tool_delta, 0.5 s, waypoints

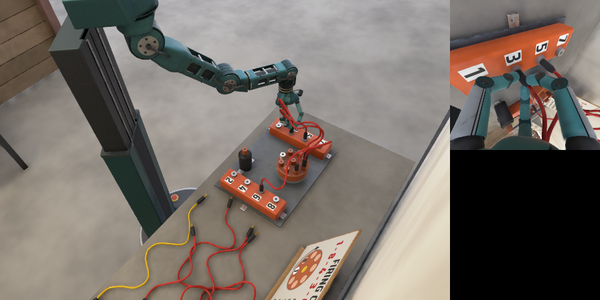R 201 1079 1012, 17 79 -59, 20 -61 -76, 14, tips 0 -21 153, 10 6 149, -12 7 149. Base. Camera 1180, -6 77 64, 100 8 0

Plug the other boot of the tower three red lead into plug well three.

R499500497501499499486t500501500i483490489m518490489 B500500500
